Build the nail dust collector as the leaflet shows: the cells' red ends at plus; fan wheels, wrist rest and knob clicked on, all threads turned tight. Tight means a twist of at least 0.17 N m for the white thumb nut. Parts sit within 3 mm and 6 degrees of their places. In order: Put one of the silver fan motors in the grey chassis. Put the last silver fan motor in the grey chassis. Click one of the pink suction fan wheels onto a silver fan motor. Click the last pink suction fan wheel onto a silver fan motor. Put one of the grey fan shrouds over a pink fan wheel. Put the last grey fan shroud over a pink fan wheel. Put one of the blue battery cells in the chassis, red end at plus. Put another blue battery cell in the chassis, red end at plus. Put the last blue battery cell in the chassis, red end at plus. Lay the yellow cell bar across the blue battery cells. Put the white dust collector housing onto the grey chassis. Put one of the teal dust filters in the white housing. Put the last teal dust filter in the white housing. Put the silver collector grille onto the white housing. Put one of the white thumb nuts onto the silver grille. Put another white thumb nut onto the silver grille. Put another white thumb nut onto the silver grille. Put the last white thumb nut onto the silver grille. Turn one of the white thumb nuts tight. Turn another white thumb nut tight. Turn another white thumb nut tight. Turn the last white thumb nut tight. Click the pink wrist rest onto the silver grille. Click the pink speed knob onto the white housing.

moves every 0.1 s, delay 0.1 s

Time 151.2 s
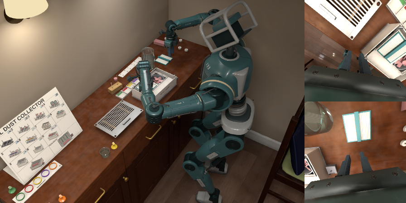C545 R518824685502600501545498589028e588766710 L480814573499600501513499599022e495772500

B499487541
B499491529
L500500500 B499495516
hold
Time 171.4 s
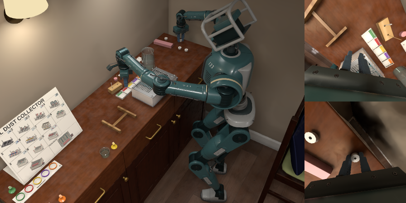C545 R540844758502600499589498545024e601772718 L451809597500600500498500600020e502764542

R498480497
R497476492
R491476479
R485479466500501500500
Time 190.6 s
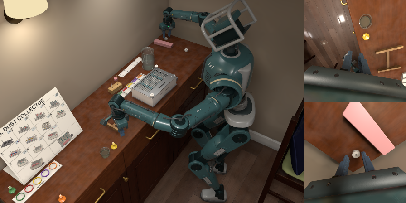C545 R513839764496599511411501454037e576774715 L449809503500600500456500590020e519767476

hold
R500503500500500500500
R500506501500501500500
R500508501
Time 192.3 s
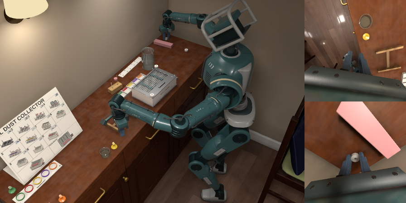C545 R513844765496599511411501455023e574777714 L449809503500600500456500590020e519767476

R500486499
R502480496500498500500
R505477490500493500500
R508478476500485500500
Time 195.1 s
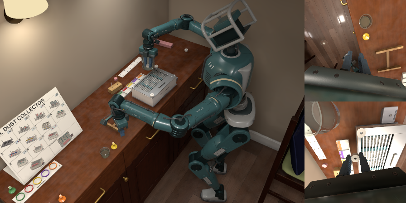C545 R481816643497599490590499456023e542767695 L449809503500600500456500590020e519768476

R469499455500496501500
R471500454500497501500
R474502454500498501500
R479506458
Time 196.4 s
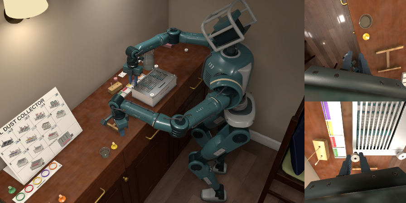C545 R460821607497599490593499463023e522769660 L449809503500600500456500590020e519768476

R499500496499499500500
hold
R500501499
R500504500
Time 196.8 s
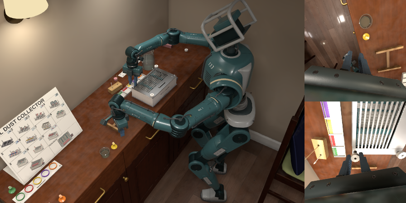C545 R460821606497599489593499464023e521769659 L449809503500600500456500590020e519768476

R500506500
R500506501
R500507501
R500508500
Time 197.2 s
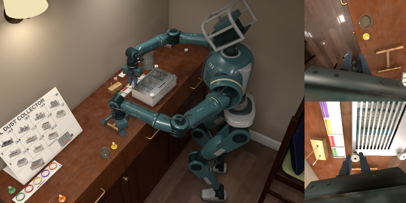C545 R460823606497599489593499464023e521769659 L450809503500600500456500590020e519768476

R499505500
hold
hold
hold
R500502500500500501510
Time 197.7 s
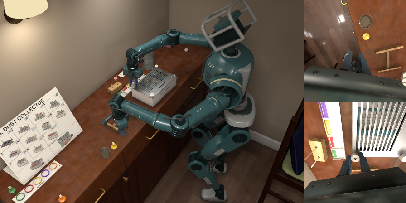C545 R460825606497599489593499464023e521771659 L450809503500600500456500590020e519768476

R500502500500500501509
hold
hold
R500499500
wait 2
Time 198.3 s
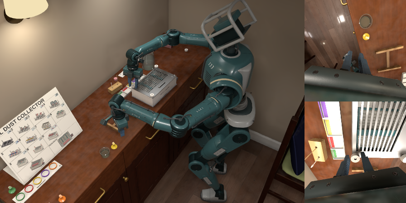C545 R460825606496599489593500464032e521771660 L449809503500600500456500590020e519768476

hold
R500494499
R500487500
R502480503
R506476508500500499505
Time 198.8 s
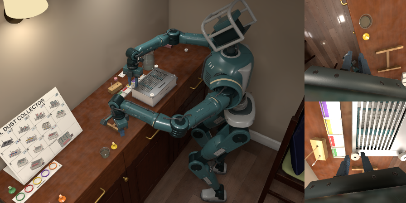C545 R460822606496599489593500464032e521769660 L449809503500600500456500590020e519768476

R514479519501500499500
R522487530
R528494538501500500500
R531499542501499499500e524497547
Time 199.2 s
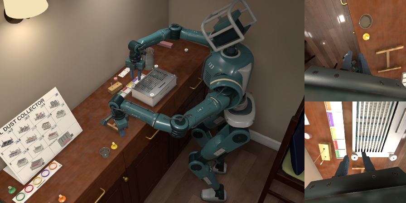C545 R466814614497599490593500464037e525765669 L449809502500600500456500590020e519768476

R532502543501499499500
R533505543501499499500
R533507542501500499500
R533508543502500498500
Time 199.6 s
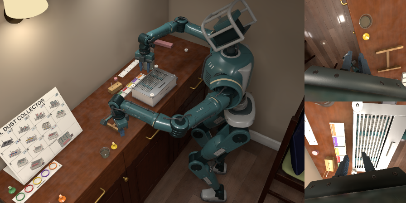C545 R479814632497600492594500465037e536765689 L449809503500600500456500590020e519768476

R532509543
R532510543501499499500
R532509542501499499500
R532509542502499499500
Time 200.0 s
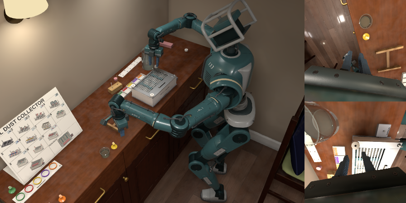C545 R493818651498600493594499465037e552768704 L449809503500600500456500590020e519768476

R532511543
R532511542501499499500
R531511542501499499500
R531511542502500499500
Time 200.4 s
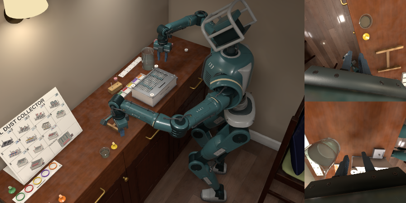C545 R507822669499600495594499466037e572770714 L449809503500600500456500590020e519768476

R532511542502500499500
R532511542
R532511542501499499500
R531511542502499499500
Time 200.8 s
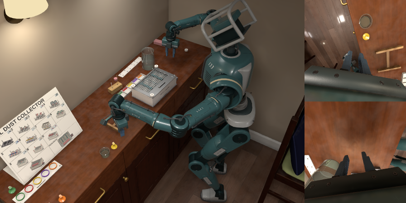C545 R523827690500600496594499467037e596771718 L449809503500600500456500590020e519768476

R531511542
R531511542502500499500
R532512542
R531512541501499499500e531500494
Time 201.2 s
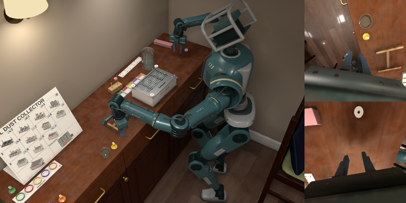C545 R535832706501600498595498468037e609770717 L449809503500600500456500590020e519768476

R529512538e526502494 Le500498499
R525511534502500500500
R517509524502500500500
R511508513
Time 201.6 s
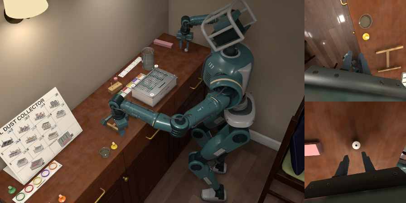C545 R547837722501600499595498469037e620770714 L449809503500600500456500590020e519767476

R504504506
hold
hold
hold
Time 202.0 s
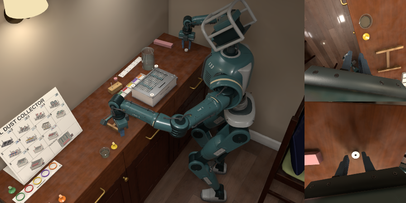C545 R549839726502600500595498469037e622770713 L449809503500600500456500590020e519767476

hold
R500502499
R500505499
R500509499
R500511500
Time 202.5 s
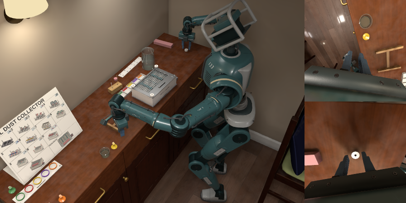C545 R549840726502600500595498469037e622770713 L449809503500600500456500590020e519767476

R500510500
R500507500
R500504500
hold
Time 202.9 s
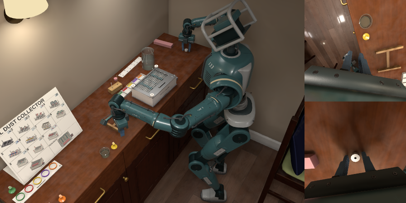C545 R550844725502600500595498469037e621770714 L449809503500600500456500590020e519767476

hold
R500499500500500500463
hold
R500500500
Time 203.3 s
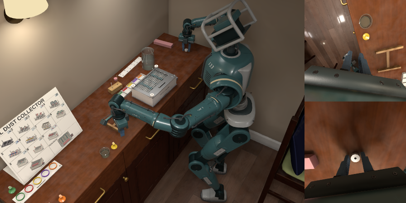C545 R550844725502600500595498469028e621770714 L449809503500600500456500590020e519767476

hold
hold
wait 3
R500494500
R500486499
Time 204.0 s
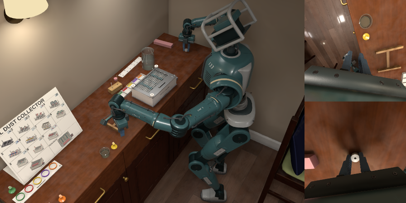C545 R550844725502600500595498469022e621770714 L449809503500600500456500590020e519767476

R499477495500498500500
R497473489500495500500
R493474475500490500500
R489478461500485500500
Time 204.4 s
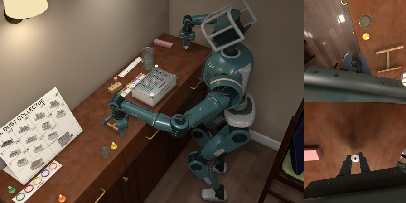C545 R549835723502600500596498472022e623769713 L449809503500600500456500590020e519767476

R487482452500482499500
R486486448499481499500
R485489447499480500500
R485491447499480500500
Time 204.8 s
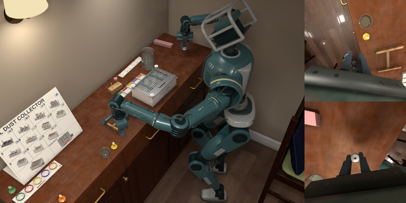C545 R544827704502600501600498497022e618769715 L449809503500600500456500590020e519767476

R486491447499479500500
R486492447499479500500
R485493446499480500500
R485494445500480500500e447498500 Le500500501
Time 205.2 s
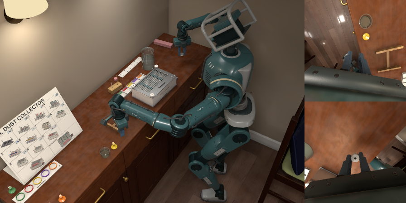C545 R537823678502600501595498532022e598770718 L449809503500600500456500590020e519767476

R485494446500480500500e444495495 Le501500500
R485494447499479500500
R486495447499479500500
R486495446499480500500
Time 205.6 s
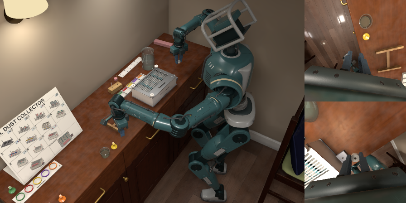C545 R531820655502600501580498559022e572769714 L449809503500600499456500590020e519767476

R487496450499482500500
R488498456499483500500
R492502469500488500500e469496481
R495505483500494501500e484497489
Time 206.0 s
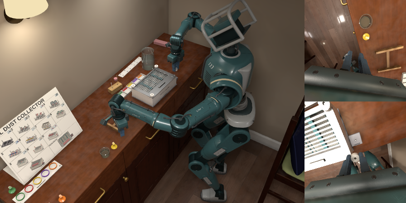C545 R526819637502600501564498577022e555768706 L449809503500600500456500590020e519767476

R498503494e496501498
R500501499499499500500
hold
hold
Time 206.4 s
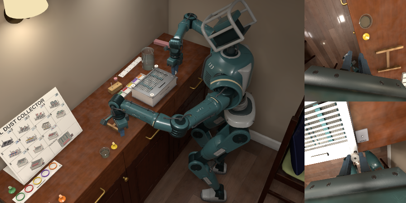C545 R525820632501600501559499581022e551768703 L449809503500600500456500590020e519767476

R499502501
R499504501
R500505500
R500506500
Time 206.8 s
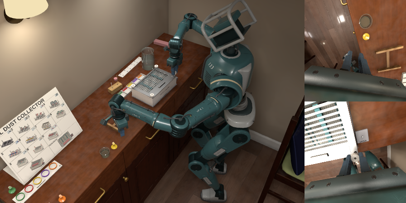C545 R524821632501600501559499581022e551769703 L449809503500600500456500590020e519767476

R500507500
R500507500
R500505500
R500504500
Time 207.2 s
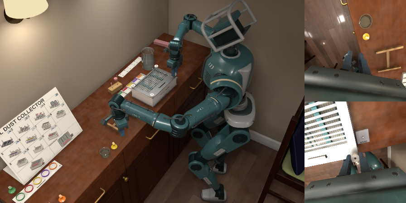C545 R524824632501600501559499581022e551770703 L449809503500600500456500590020e519767476

hold
hold
L500501506500500500514e499497501
L501502514500501500500
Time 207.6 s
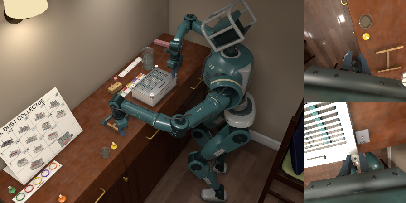C545 R525824632501600501559499581022e551770703 L450809503500600500456500590020e519767476

L502502527500503500500
L503504538500505500500
L503504547500506500500
L504505552501506500500
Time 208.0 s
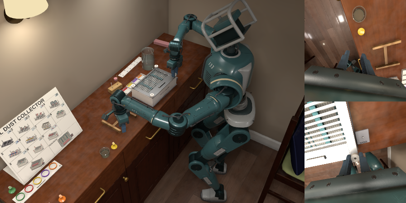C545 R525824632501600501559499581022e551770703 L450810513499600500459500591034e517767479

L504505553501506500500e484501522
L504505553500506500500e484499525
L504505553500507500500e485499527
L504506553500507500500e484501531
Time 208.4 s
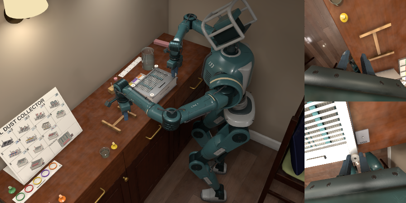C545 R525824632501600501559499581022e551769703 L452812536499600500468500595034e510768488

L503505553500506500500e486501532
L504504553500506500500
L504505553501506500500
L504506553501507500500
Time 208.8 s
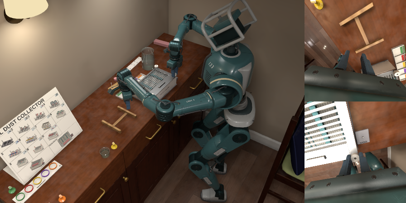C545 R525824632501600501559499581022e551770703 L455814560499600500477500597034e504768503

L504505553500507500500
L504505553500506500500
L504505552500506500500e497499545
L503505552500506500500e500498547
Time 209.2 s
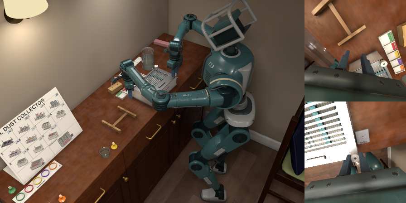C545 R525824632501600501559499581022e551770703 L457816583500600500487500599034e500769521

L503504549500506501500e503498548
L503504543501505501500e505500541
L502502530501504500500e506499529
L501502518
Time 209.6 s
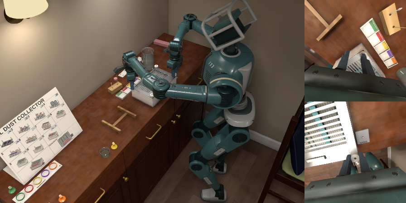C545 R525824632501600501559499581022e551769703 L459819604500600500496500600034e501769542

L500501509500501500500
hold
hold
hold
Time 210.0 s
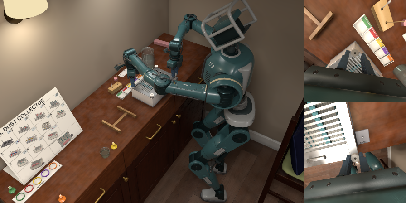C545 R525824632501600501559499581022e551770703 L459819609500600500498500600034e503769548

hold
L500503499
L499506499
L499509500
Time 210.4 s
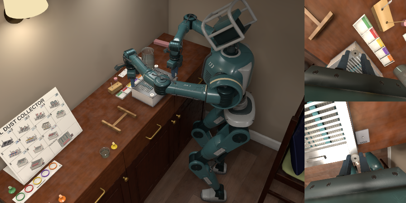C545 R525824632501600501559499581022e551770703 L459820609500600500498500600034e503769547

L500510500
L500509500500500501500
L499507500
L500504500
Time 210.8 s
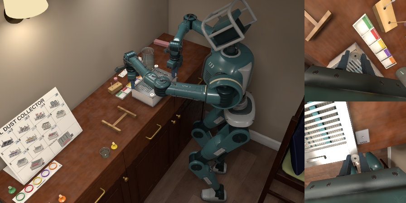C545 R525824632501600501559499581022e551770703 L459823609500600500498500600034e503771547

hold
hold
L499500500500500500466
hold
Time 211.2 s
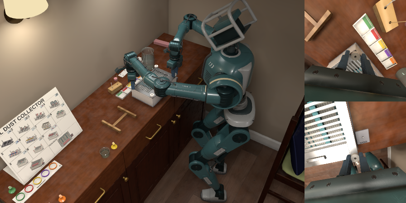C545 R525824632501600501559499581022e551770703 L459824609499600500498500600034e503771546

hold
hold
hold
hold
R500502500500523500500 L500500500500522500500
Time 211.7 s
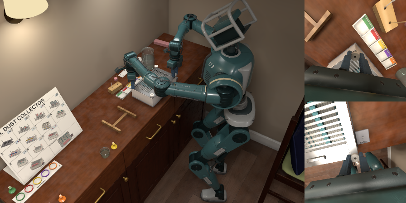C545 R525824632501600501559499581022e551770703 L459824609499600500498500600023e503771547

R500502500500546500500 L500500500500544500500
R500502500500555500500 L500500500500552500500
R500502500500556500500 L500500499499552500500e500497500
R500502500500556500500 L500500499499552500500
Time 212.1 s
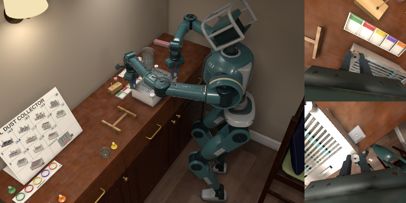C545 R525824632501600501592499539022e551770703 L459824609500600501548499588023e503772547

R499502500500556500500e499498499 L500500499499553500500
R499502500500555500500 L500500499499552500500
R499502500500555500500 L500500499499552500500
R499502500500555500500 L500500499499552501500e499497500
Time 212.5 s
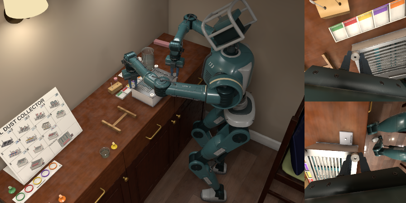C545 R525824632501600501591500459022e551770703 L459824609500600501596500528023e503771547

R499502500500556500500 L499500499499552501500
R499502500500556500500 L499500499499553501500
R499502500500556500500 L499500499499552501500
R499502500500556500500e500498500 L499500499500553500500e499496499
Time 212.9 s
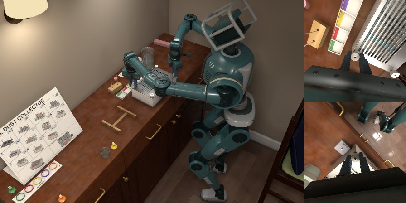C545 R525824632501600501532501405022e551770703 L459824609500600501588500452023e503771547

R499502500500555500500 L499500499500552500500
R499502500500556500500 L499500499500552501500
R499502500500556500500 L499500499500552501500
R499502500500556500500 L498500499499553501500
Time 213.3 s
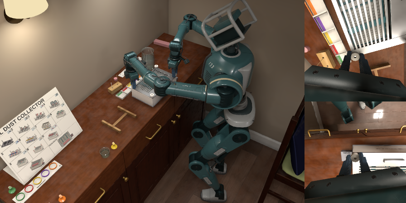C545 R525824632501600501452502412022e551770703 L459824609500600501528501404023e502770546

R499502500500555500500e500498501 L498500499499552501500
R499502500500556500500 L498500500500552501500
R499502500500552500500 L499500500500549501500
R499502500500533500500 L499500500500531501500
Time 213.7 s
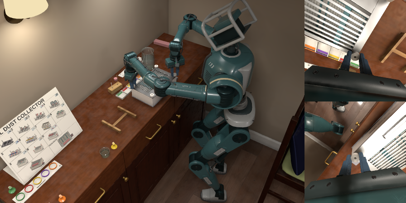C545 R525825632501600502403501476022e550770703 L459824609500600501452501412023e502771546

Le500495501
hold
L499500500500500500500
hold
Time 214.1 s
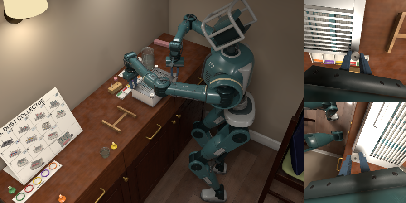C545 R525825632501600502400501504022e550770702 L459824609500600501430501429023e502771546

hold
R499502500500500500510 L499500500499499500510
R499502500500495500509 L499500500499495500508
R500502500500476500500 L500500501500476500500
